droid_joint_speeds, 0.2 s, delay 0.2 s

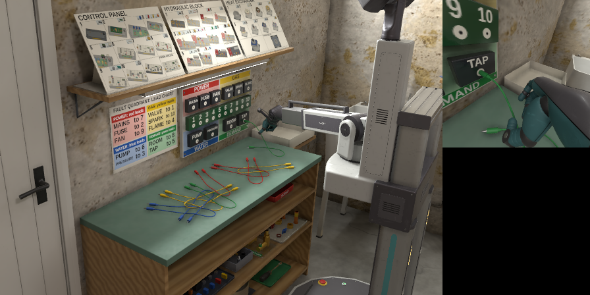R joints 31 79 161 -21 -33 70, 720 -422 103, 50 6 -86, 19 -98 4, 20, tips 17 21 105, 17 76 105, 6 36 86, -9 31 79, -18 32 70. Torso joints 688. Base. Camera -435 1900 1027, 48 -79 -37, -85 -53 2

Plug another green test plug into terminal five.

[0.08, -0.12, 0.077, 0.95, 0.01, -1.16, 0.78, 0.000, 0.000, 0.000, 0.000, 0.000, 0.000, 0.000, 0.000, 0.000, 0.000, 0.000, 0.000, 0.000, 0.000, 0.000, 0.000, 0.000, 0.000, 0.00]
